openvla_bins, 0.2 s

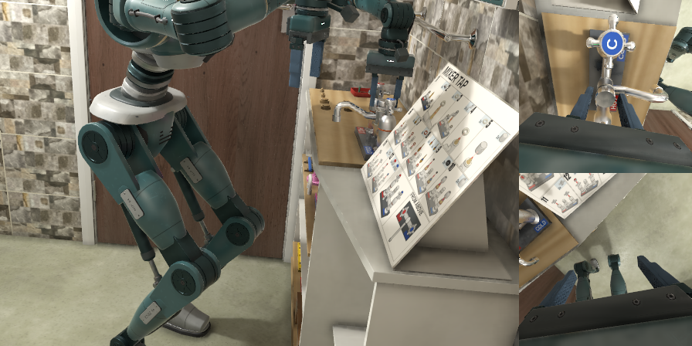R 94 -198 1103, -7 92 38, -41 32 -85, 110. L 309 -176 1346, -6 92 38, -98 -13 15, 44. Base. Camera 1204, 7 -92 -38

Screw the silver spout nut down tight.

128 128 128 128 128 128 255 128 128 128 133 50 96 102 128 128 128
